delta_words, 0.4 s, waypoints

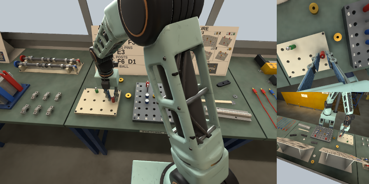R -139 569 426, 0 100 1, 100 0 -7, 27. Base. Camera 625, 0 77 63, 100 0 0

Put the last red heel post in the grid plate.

R down 1 away 1 tipaway 0 close 14 B500500500
